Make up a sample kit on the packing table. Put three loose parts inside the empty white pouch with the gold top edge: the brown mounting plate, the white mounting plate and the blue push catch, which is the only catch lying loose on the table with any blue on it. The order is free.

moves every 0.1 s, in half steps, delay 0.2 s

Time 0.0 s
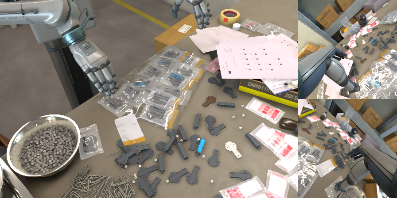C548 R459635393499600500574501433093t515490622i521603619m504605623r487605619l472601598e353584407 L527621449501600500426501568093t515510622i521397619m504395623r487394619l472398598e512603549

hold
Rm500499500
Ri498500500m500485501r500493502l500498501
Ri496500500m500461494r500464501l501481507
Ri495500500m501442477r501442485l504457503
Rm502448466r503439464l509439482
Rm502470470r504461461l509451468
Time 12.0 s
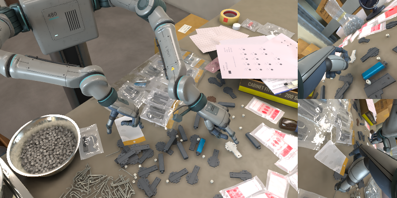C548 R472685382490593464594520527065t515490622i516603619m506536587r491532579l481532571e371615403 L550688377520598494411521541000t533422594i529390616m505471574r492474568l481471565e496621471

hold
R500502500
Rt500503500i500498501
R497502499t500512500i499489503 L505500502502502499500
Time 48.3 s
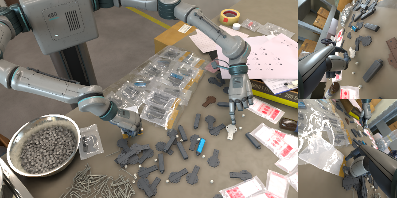C548 R475693384498600493600503509002t515541622i521580624m507536577r492528564l483531555e371622402 L573685400533592479532510594000t533422594i529390615m505471574r492474568l481471565e514634498

Rt499498499
Rt500502498
Rt501506498
Rt501503500i501504499
Rt500500501
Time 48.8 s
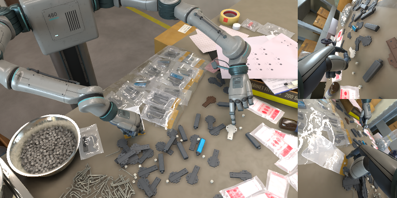C548 R475693384498600493600502509007t514539620i521587623m507535577r492528564l483531555e371622402 L573685400533592479532510594000t533422594i529390615m505471574r492474568l481471565e514634498

Rt500498502i501504499
Ri500501500
Ri500498500
Rt500499501
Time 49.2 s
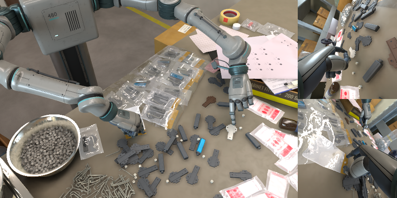C548 R475693384498600493600502509006t515542620i521590623m507535577r492528564l483531555e371622402 L573685400533592479532510594000t533422594i529390615m505471574r492474568l481471565e514634498

Rt501500500
Rt501501500
R500502500t501501499
R500494500t501502499
R496488500t501501499i500499500
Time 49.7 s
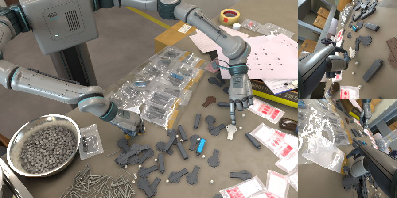C548 R475693384498600493600503509005t515542621i521588623m507535577r492528564l483531555e371622402 L573685400533592479532510594000t533422594i529390615m505471574r492474568l481471565e514634498

R483486497t500498501
R480492496t499497502
R488496497i500499501
hold
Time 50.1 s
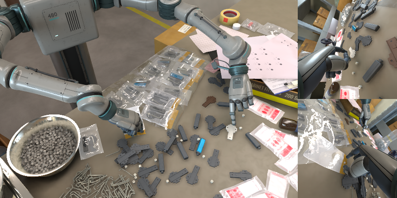C548 R474691384498600493599503510003t516543620i521587623m507535577r492528564l483531555e370621402 L573685400533592479532510594000t533422594i529390615m505471574r492474568l481471565e514634498

Ri499500500
Ri500501500
hold
hold
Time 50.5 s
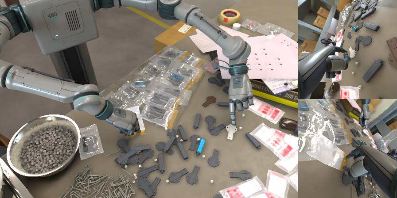C548 R473691383498600493600503509006t515540622i521587623m507535577r492528564l483531555e368620401 L573685400533592479532510594000t533422594i529390615m505471574r492474568l481471565e514634498

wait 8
R496502495499494498500
R493504490501490497500
R494508492e494522496
R499512498500498500500
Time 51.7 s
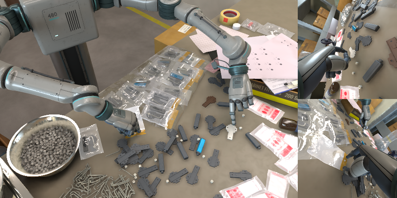C548 R472691382499600493599502513006t515540622i521588623m507535577r492528564l483531555e367622401 L573685400533592479532510594000t533422594i529390615m505471574r492474568l481471565e514634498

R501512502
R501508502
hold
Rt501502499
